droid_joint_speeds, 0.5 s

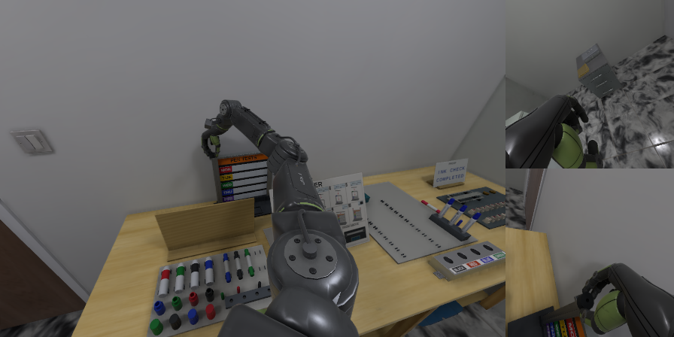R joints 81 74 -57 52 83 -72 -18, 499 -657 325, -1 -1 -100, 99 -13 -1, 21, tips 14 29 124, 25 65 125, 6 64 125, -10 40 61, -21 40 55. L joints 103 71 -87 77 62 -84 53, 521 565 351, -2 -3 -100, -66 -75 4, 19, tips 17 -23 106, 17 -71 108, 6 -44 74, -10 -40 66, -21 -39 60. Torso joints 468. Base. Head -66 31. Camera 60 -83 679, 34 -78 -52, -92 -40 0

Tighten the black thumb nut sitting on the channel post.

[0.12, -0.06, -0.29, 0.43, -1.00, -0.34, 2.12, 0.93, -0.001, -0.015, 0.008, 0.001, 0.008, 0.004, 0.001, 0.008, 0.005, 0.000, 0.002, -0.006, -0.002, 0.002, -0.007, -0.07, -0.01, 0.10, -0.01, -0.03, -0.03, -0.02, 0.80, 0.000, 0.000, 0.000, 0.000, 0.000, 0.000, 0.000, 0.000, 0.000, 0.000, 0.000, 0.000, 0.000, 0.000, 0.000, -0.002, 0.000, 0.000, 0.000, 0.00, 0.00]
